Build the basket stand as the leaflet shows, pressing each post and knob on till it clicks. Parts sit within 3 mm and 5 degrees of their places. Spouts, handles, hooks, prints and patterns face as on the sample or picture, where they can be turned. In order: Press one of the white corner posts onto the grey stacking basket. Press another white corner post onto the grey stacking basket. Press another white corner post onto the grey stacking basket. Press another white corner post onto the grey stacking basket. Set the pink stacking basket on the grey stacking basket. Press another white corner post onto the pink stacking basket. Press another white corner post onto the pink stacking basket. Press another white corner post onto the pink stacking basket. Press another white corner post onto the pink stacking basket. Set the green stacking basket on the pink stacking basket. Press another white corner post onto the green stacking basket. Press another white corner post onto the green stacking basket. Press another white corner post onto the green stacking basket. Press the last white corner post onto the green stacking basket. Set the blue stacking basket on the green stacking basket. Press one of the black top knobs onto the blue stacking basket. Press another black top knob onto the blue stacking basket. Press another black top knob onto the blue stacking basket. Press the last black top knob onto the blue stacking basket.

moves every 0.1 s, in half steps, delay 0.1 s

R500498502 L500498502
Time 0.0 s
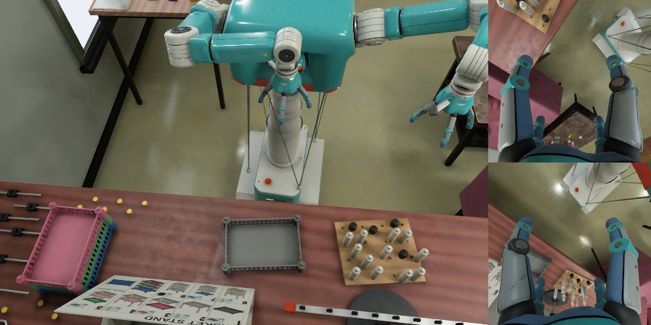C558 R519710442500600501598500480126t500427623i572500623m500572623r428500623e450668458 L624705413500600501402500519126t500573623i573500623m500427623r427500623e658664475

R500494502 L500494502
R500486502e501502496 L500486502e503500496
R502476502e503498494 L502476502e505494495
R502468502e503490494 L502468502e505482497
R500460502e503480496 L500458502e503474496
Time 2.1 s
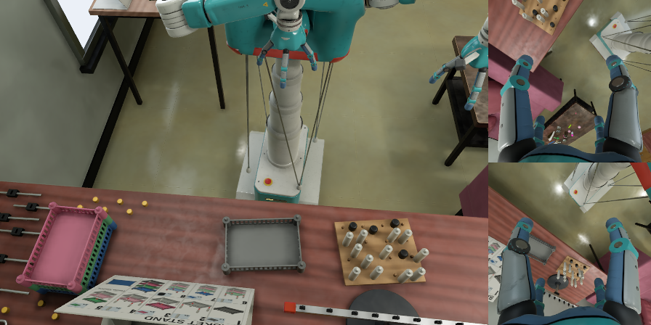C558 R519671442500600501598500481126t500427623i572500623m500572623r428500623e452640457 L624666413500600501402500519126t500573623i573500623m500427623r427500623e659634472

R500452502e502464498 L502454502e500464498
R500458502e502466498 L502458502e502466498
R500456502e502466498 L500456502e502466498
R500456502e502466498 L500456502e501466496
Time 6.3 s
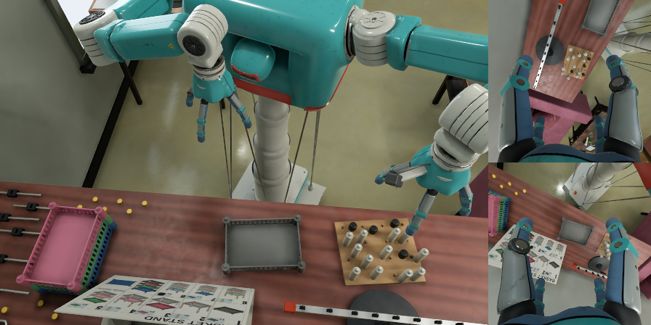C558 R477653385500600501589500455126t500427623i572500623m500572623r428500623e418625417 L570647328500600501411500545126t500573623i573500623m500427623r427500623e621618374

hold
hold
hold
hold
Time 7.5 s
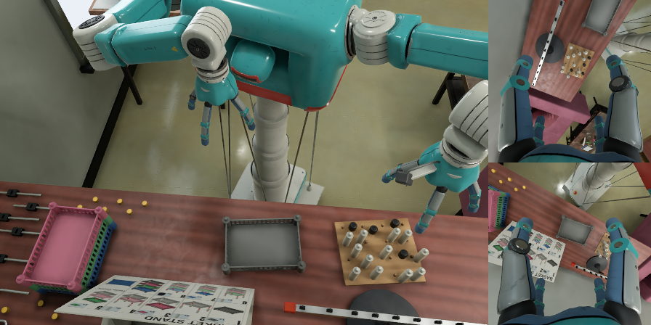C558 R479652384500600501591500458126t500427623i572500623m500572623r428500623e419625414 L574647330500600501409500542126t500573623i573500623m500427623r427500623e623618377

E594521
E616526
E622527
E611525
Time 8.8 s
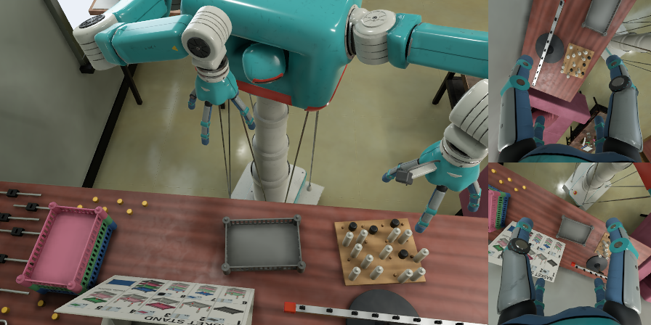C558 R479652384500600501591500458126t500427623i572500623m500572623r428500623e419625414 L574647330500600500409500542126t500573623i573500623m500427623r427500623e623618377

R437550498498508502500t500512500i488500500m500488500r512500500e431486532 L506562501500468500500t500488500i488500500m500512500r512500500
R416564497498510502500t500511500i489500500m500489500r511500500e419488541 L503574503500462500500t500489500i489500500m500511500r511500500
R413566496498510502500t500509499i490500499m500490499r510500499e426506538 L503574503500462500500t500491500i489500500m500511500r511500500
R413568496498512502500t500506500i490500500m500490500r510500500 L506576501500462500500t500494500i489500500m500511500r511500500
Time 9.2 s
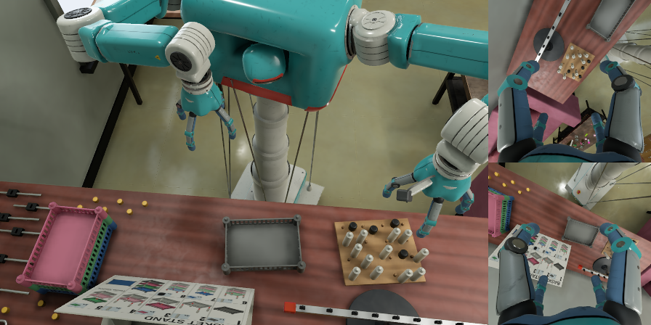C558 R468661383499600499588500453110t500438624i562500624m500562624r438500624e407623419 L575658330500600501403500524110t500562623i562500624m500438624r438500624e625620379

R415568497498512502500t500505500i489500500m500489500r511500500 L508576502500462500500t500495500i489500500m500511500r511500500
R415568497498510502500t500505500i488500500m500488500r512500500 L506574501498460500500t500495500i489500500m500511500r511500500
R413568496498510502500t500506500i489500500m500489500r511500500 L506574501498460500500t500494500i489500500m500511500r511500500
R413568496498512502500t500508500i489500500m500489500r511500500 L506574501500462502500t500492500i489500500m500511500r511500500
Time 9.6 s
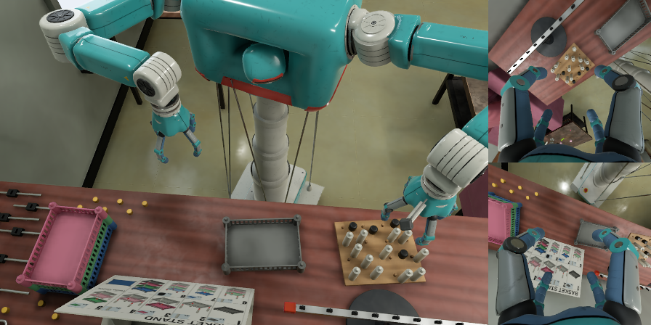C558 R449677382499600498584500446090t500446623i549500623m500549623r451500623e393631427 L576675330501600501400501495090t500554624i549500623m500451624r451500624e628623381

R415568497497512503500t500508500i488500500m500488500r512500500 L506576501500462502500t500492500i488500500m500512500r512500500
R415568497497510503500t500509500i488500500m500488500r512500500 L506576501500462500500t500491500i488500500m500512500r512500500
R413568496498510502500t500508500i488500500m500488500r512500500 L505576503500462500500t500492500i488500500m500512500r512500500
R413568496498512502500t500512500i488500500m500488500r512500500 L505574503500462500500t500489500i487500500m500513500r513500500
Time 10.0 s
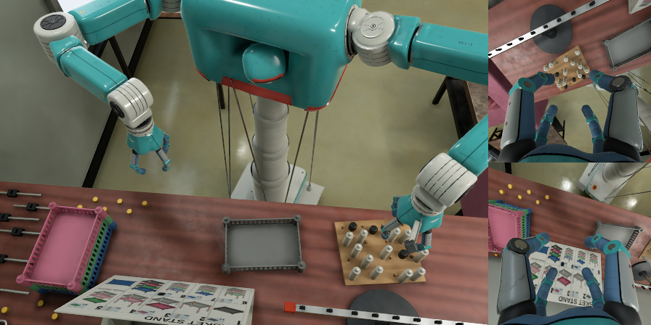C558 R431692381497600496579500439067t500456623i536500624m500536624r464500624e383639436 L577692330500600501406500467067t500545624i536500624m500464624r464500624e628627380

R415568497496512501500t500512500i494500500m500494500r506500500 L506574501500462500500t500488500i494500500m500506500r506500500
R415568497496512501500t500512500i495500500m500495500r505500500 L506574501500462500500t500487499i494500499m500506499r506500499
R415568497497510503500t500504499i492500498m500492498r508500498 L506574501498462500500t500492499i497500499m500503499r503500499
R413568496497510503500t500515494i476500489m500476489r524500489 L506576501498462500500t500491496i483500493m500517493r517500493e489522483
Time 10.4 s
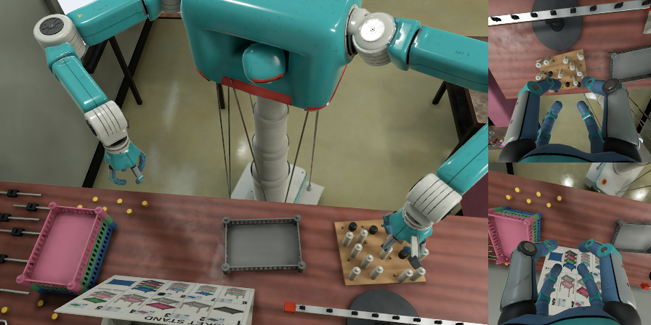C558 R412707379496600494573499432043t500470623i526500624m500526624r474500624e377647444 L578709331500600501419501442042t500530623i526500624m500474624r474500624e628632378

R415568497498512502500t500503499i496500499m500496499r504500499 L506576501500462500500t500497500i498500500m500502500r502500500e489526483
R415568497498512502500t500512496i488500494m500488494r512500494 L506574501500462500500t500498501e489534483
R415568497498510502500t500497503i513500505m500513505r487500505 L506576501500460500500t500499502e491538486
R416568497497510503500m500511504 L506574501498462500500t500492497i488500495m500512495r512500495e489538485
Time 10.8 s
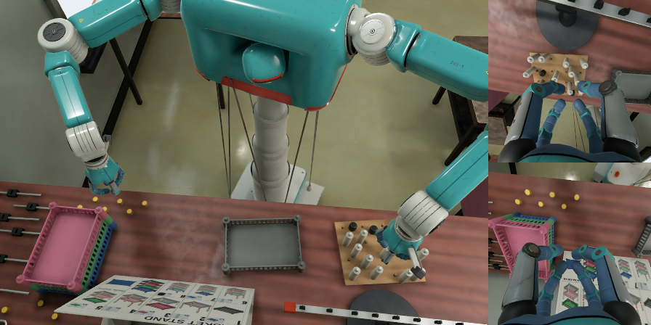C558 R395721378495600493568499427022t500478621i513500619m500513619r487500619e374654449 L579723331500600501436501423028t500524622i518500621m500482621r482500621e626638374

R420570498497510503500i512500504r488500504 L506574501498462500500t500499500i502500500m500498500r498500500e487538485
R434564499498508502500 L506574501500462500500i504500501m500496501r496500501
R455556500498506500500 L506574501500464502500
R478534499 L506570501500472502500
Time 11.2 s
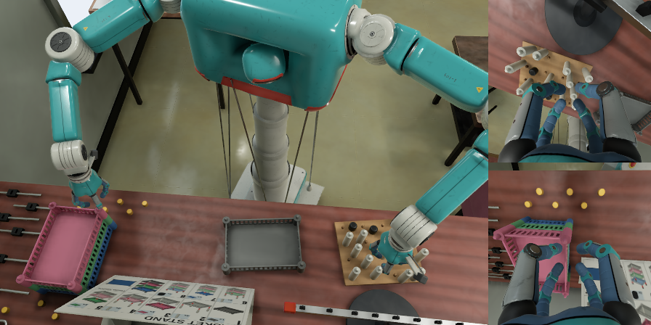C558 R376738377493599492562498422034t500476623i524500623m500523623r476500623e376662450 L580742331500600501464501407027t500521622i519500622m500481622r481500622e623646371

R496516501m500501500 L505562503500480500500
L503538503
L502516500
hold
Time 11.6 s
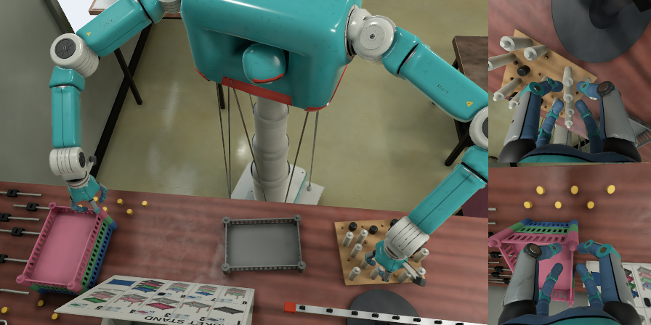C558 R373743377493599491561498421035t500476623i524500623m500524623r476500623e377665450 L581755331500600501478501402031t500523623i522500623m500478623r478500623e620654369

L502498502
hold
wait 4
R502494502 L502494502
hold
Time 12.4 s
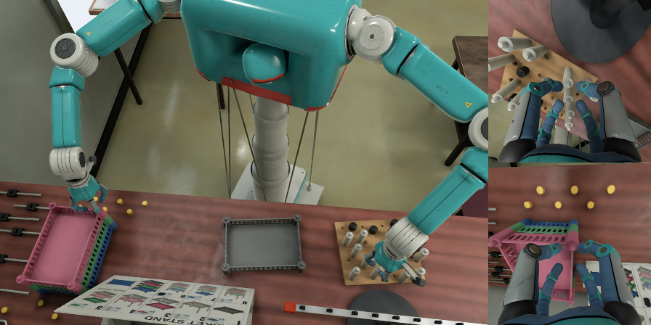C558 R373743377493599491561498421035t500476623i524500623m500524623r476500623e377665450 L581756331500600500478500402031t500523623i522500623m500478623r478500623e620655369

hold
hold
L504504501
L506512501
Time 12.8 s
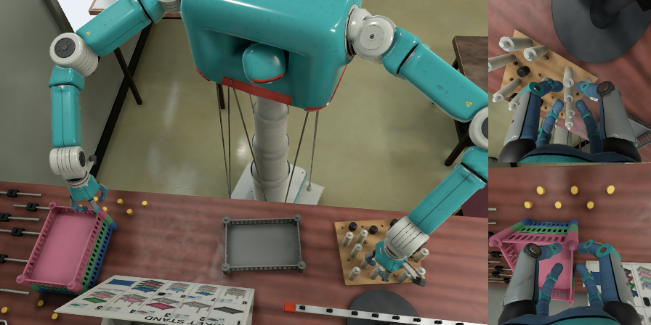C558 R373743377493599491561498421035t500476623i524500623m500524623r476500623e377665450 L581756331500600500478500402031t500523623i522500623m500478623r478500623e620654369

L506526501
L502538500
L500542502
L500538502
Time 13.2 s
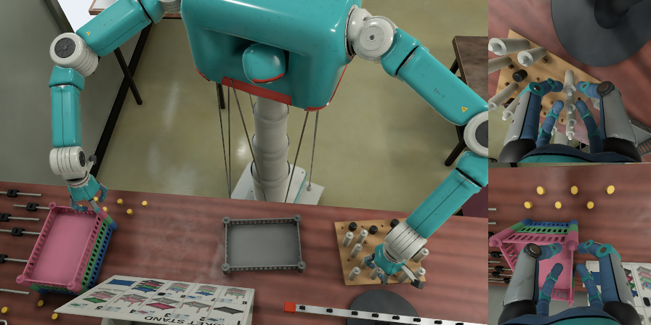C558 R373743377493599491561498421035t500476623i524500623m500524623r476500623e377665450 L582763331500600501478501402031t500523623i522500623m500478623r478500623e619658369

L500522502
hold
hold
hold
Lt500492500i492500500m500508500r508500500
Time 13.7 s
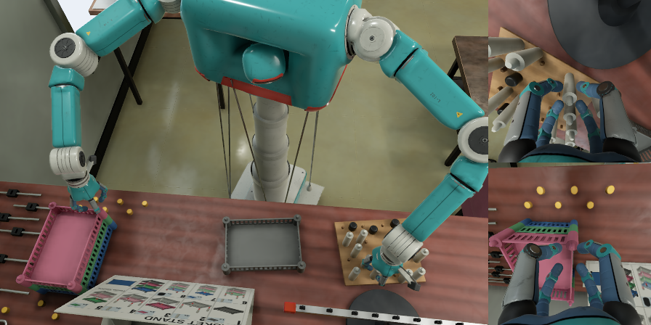C558 R373743377493599491561498421035t500476623i524500623m500524623r476500623e377665450 L582767331500600501478501402031t500523623i522500623m500478623r478500623e617662368

Lt500494499i495500499m500505499r505500499
Lt500485493i478500489m500522489r522500489
Lt500496500i496500500m500504500r504500500
Lt500497499i495500498m500505498r504500498
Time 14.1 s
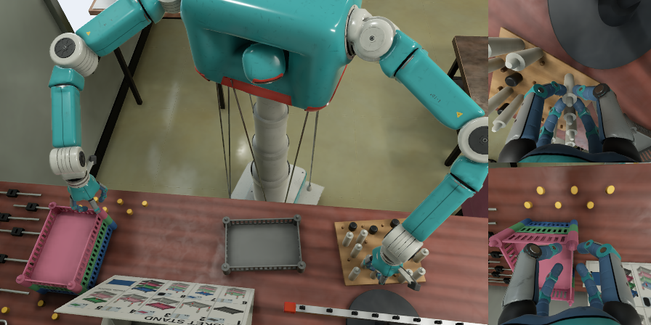C558 R373743377493599491561498421035t500476623i524500623m500524623r476500623e377665450 L582767331500600500478500402016t500515621i515500621m500485621r485500621e617662368

Lt500484490i476500485m500524485r523500485
Lt500472478i462500466m500538466r538500466
Lt500470475i460500460m500540460r539500461
Li461500461m500539461r539500462
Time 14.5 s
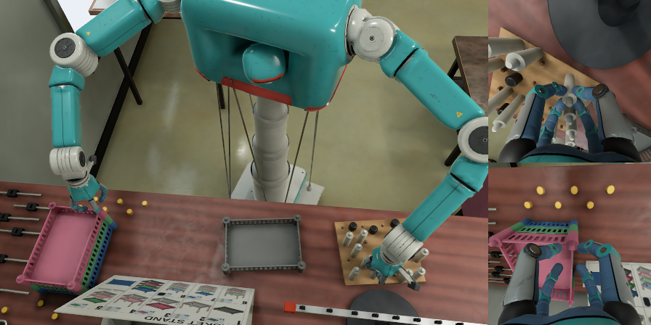C558 R373743377493599491561498421035t500476623i524500623m500524623r476500623e377665450 L582767331500600500478500402014t500514621i514500621m500486621r486500621e617662368

hold
Lr538500463
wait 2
L502480500
L502460500
L500432500
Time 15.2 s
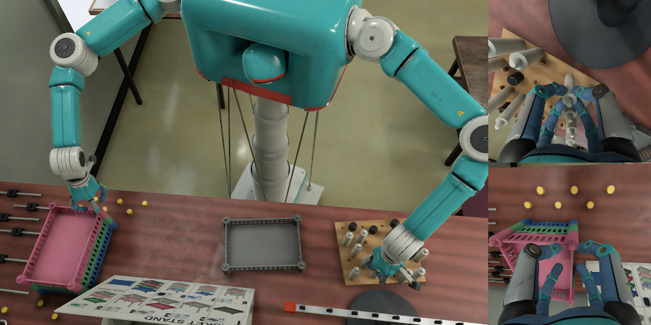C558 R373743377493599491561498421035t500476623i524500623m500524623r476500623e377665450 L582764331500600500478500402014t500513621i514500621m500486621r486500621e618661369

L500412502
L493398503500498500500
L479398503
L450420505e495460493
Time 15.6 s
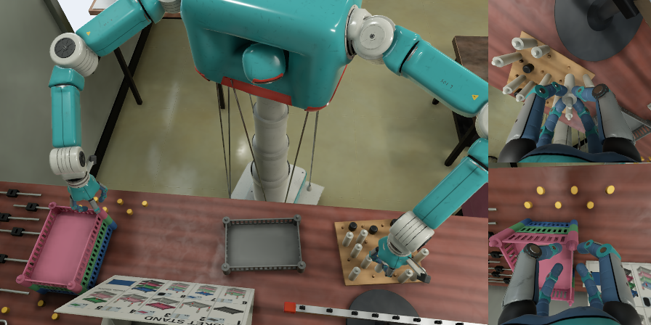C558 R373743377493599491561498421035t500476623i524500623m500524623r476500623e377665450 L581746331500600500479500402014t500513621i514500621m500486621r486500621e622650371

L421446506
L402476506
L396496507
L393506509
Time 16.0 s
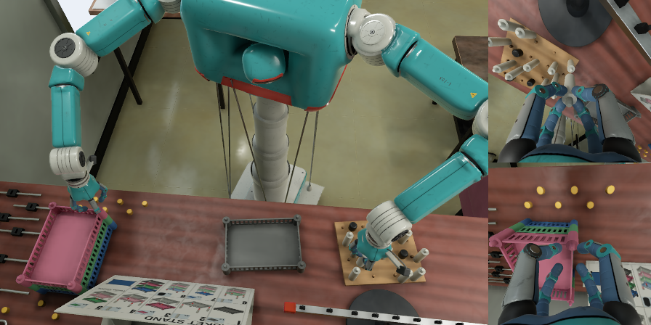C558 R373743377493599491561498421035t500476623i524500623m500524623r476500623e377665450 L564737332500600500479500402014t500513621i514500621m500486621r486500621e618646367

L391508508
L391508508
L391508508
L393508509
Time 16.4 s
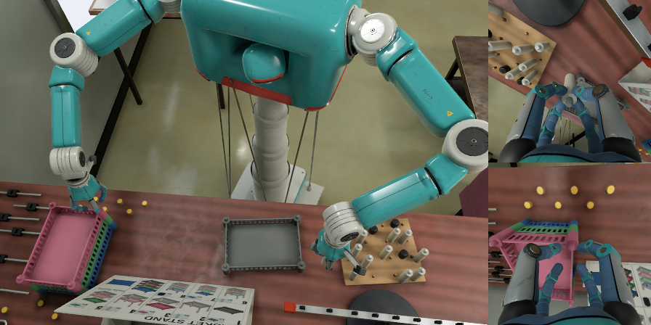C558 R373743377493599491561498421035t500476623i524500623m500524623r476500623e377665450 L540739333500600500479500402014t500513621i514500621m500486621r486500621e603654358

L393508509
L393508509
L393508509e405520486
L395508509
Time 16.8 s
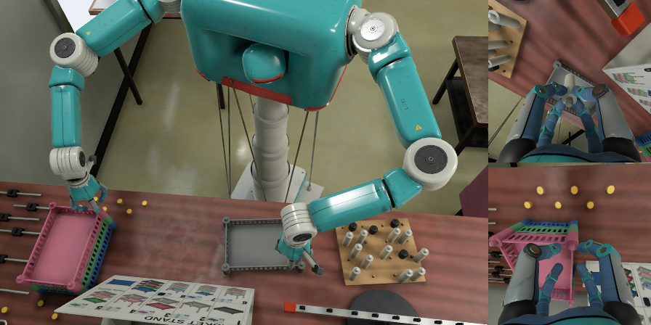C558 R373743377493599491561498421035t500476623i524500623m500524623r476500623e377665450 L517741335500600501479501402014t500513621i514500621m500486621r486500621e584661353

L393506509
L393506509
L393506509498498502500
L395510509
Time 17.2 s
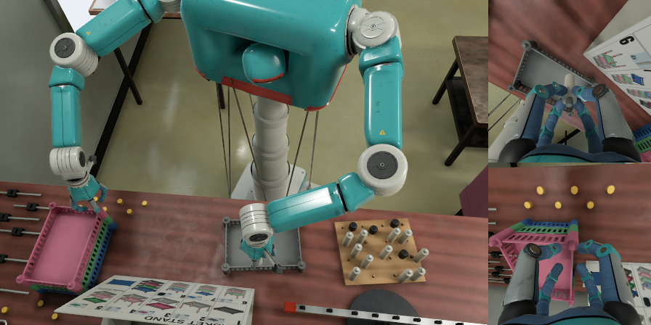C558 R373743377493599491561498421035t500476623i524500623m500524623r476500623e377665450 L494744336500600500479500402014t500513621i514500621m500486621r486500621e562665353

L400512508
L416520508500500500500
L439524507
L469520503
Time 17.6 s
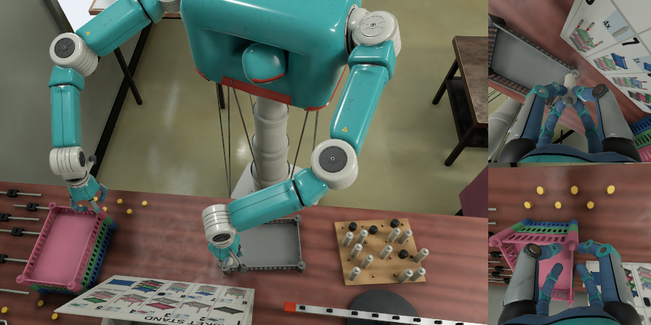C558 R373743377493599491561498421035t500476623i524500623m500524623r476500623e377665450 L474748337500600500480500402014t500513621i514500621m500486621r486500621e540669360

L492510500
L502504500
hold
hold
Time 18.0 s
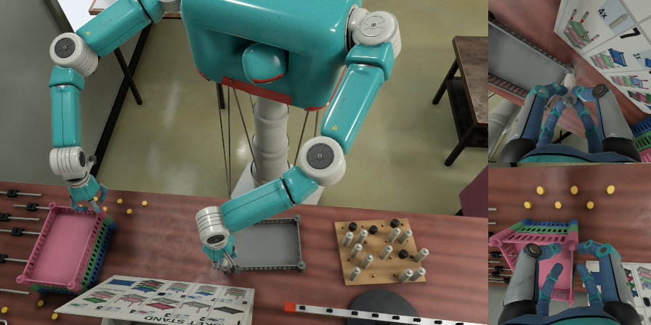C558 R373743377493599491561498421035t500476623i524500623m500524623r476500623e377665450 L471750337500600500480500402014t500513621i514500621m500486621r486500621e534671363

hold
L502512498
L502524498
L500526500
L500520500
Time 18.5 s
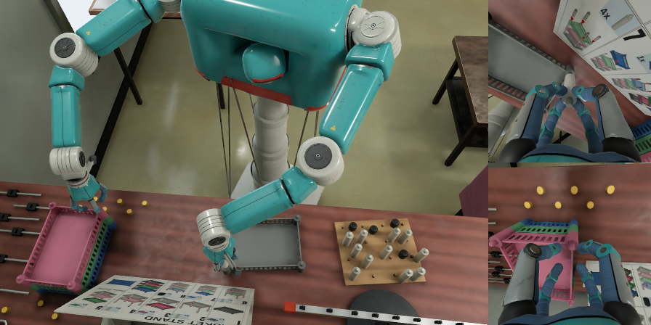C558 R373743377493599491561498421035t500476623i524500623m500524623r476500623e377665450 L472753337500600500480500402014t500513621i514500621m500486621r486500621e533673365

L502516502
L502514502
L500516502
L498518502
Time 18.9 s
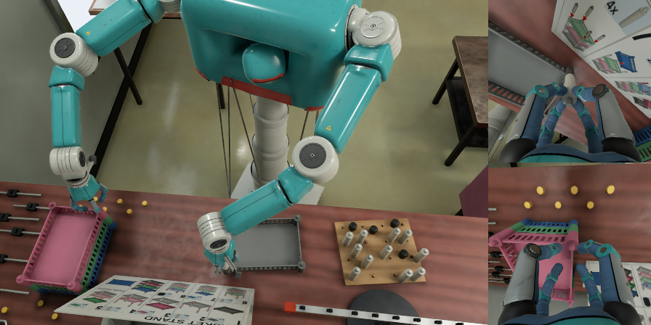C558 R373743377493599491561498421035t500476623i524500623m500524623r476500623e377665450 L471758337500600500480500402014t500513621i514500621m500486621r486500621e531675367

L500518502t500472477i461500461m500539461r538500464
R500498500 L503526503
L502526502i462500463m500539463r538500463
hold
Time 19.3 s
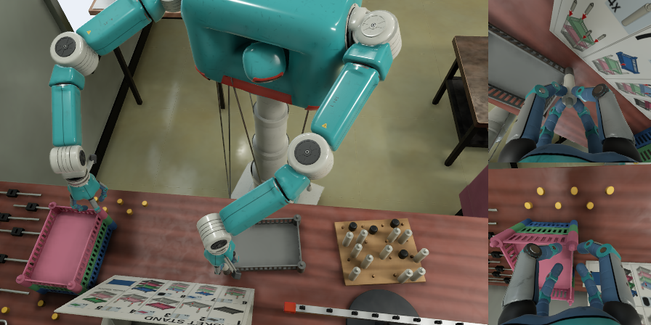C558 R373742378493599491561497421035t500476623i524500623m500524623r476500623e377665450 L471759337500600499480499402013t500513620i514500620m500486620r487500620e528676369

hold
hold
L505522503
L504506501
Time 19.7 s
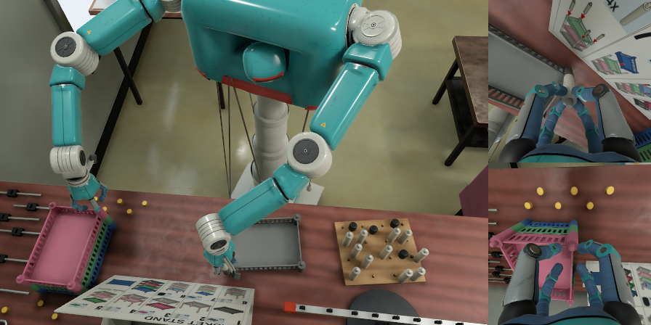C558 R373742378493599491561497421035t500476623i524500623m500524623r476500623e377665450 L471759337500600499480499402013t500513620i514500620m500486620r487500620e527676370

L502490500
L500488500
hold
L502492502
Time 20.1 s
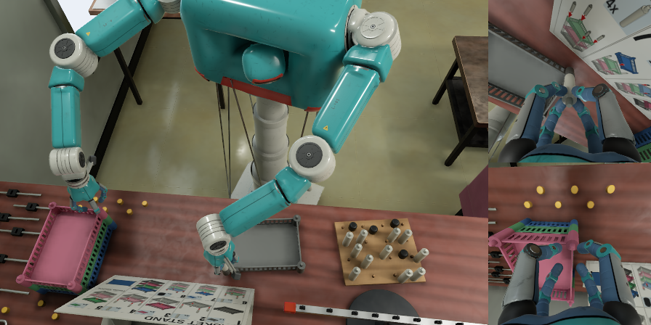C558 R373743377493599492561498421035t500476623i524500623m500524623r476500623e377665450 L471759336500600500480500402013t500513621i514500620m500486621r486500620e530676368

hold
hold
L500500500t500480486i471500478m500529478r529500478
L500502502t500495497i492500496m500508496r508500496
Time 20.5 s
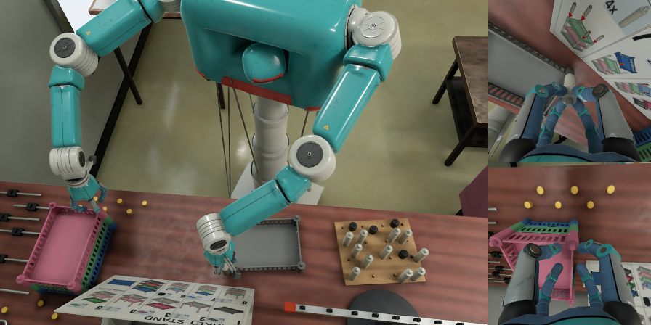C558 R373743377493599491561498421035t500476623i524500623m500524623r476500623e377665450 L471758336500600500480500402014t500513620i514500620m500486621r486500620e530676368

Lt500501500i501500500m500499500r499500500
L502498502t500502500i502500500m500498500r498500500
Lt500502500i502500500m500498500r498500500
hold
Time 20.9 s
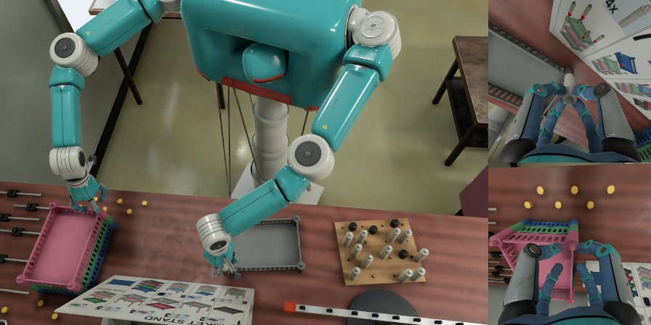C558 R373743377493599491561498421035t500476623i524500623m500524623r476500623e377665450 L471759336500600500480500402019t500516621i516500621m500484621r484500621e529676369

hold
hold
L502476502
L503452503
L512430503500502500500
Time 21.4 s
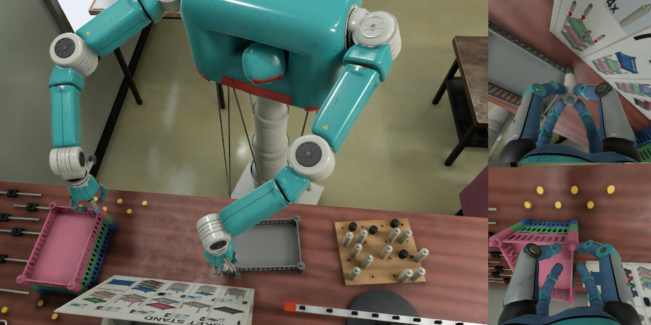C558 R373743377493599491561498421035t500476623i524500623m500524623r476500623e377665450 L471758337500600500480500402021t500518621i517500621m500483621r483500621e530675368

L525424506t500502501i502500501m500497501r498500501
L555436512500504500500t500503501i504500501m500496501r496500501
L582460519500506500500t500504501m500496501
L599486523500508500500t500503501i503500501m500497501r496500501
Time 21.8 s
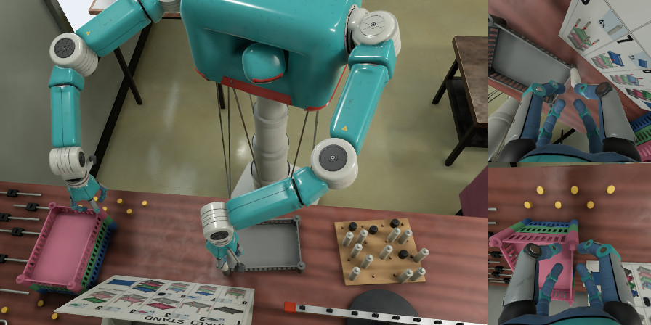C558 R373743377493599491561498421035t500476623i524500623m500524623r476500623e377665450 L474745337500600500479500402023t500518622i518500622m500482622r482500622e542667358

L601504525502508500500t500502501i502500501
L601512525502508500500
L601512523500508500500
L601512523500508500500i501500500
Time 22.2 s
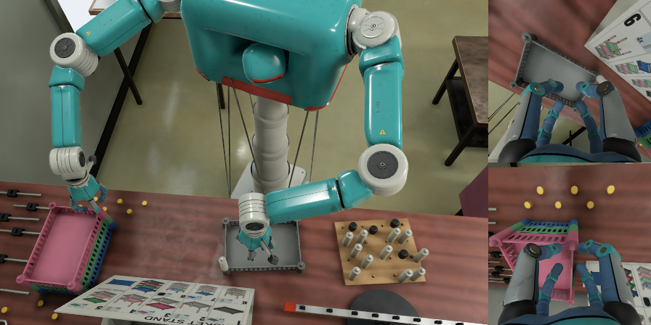C558 R373743377493599491561498421035t500476623i524500623m500524623r476500623e377665450 L498743342500600500473500404030t500522623i522500623m500478623r478500623e565665352

L601512523500508498500
L601514523500508498500
L601514523500508500500
L601512523502508500500
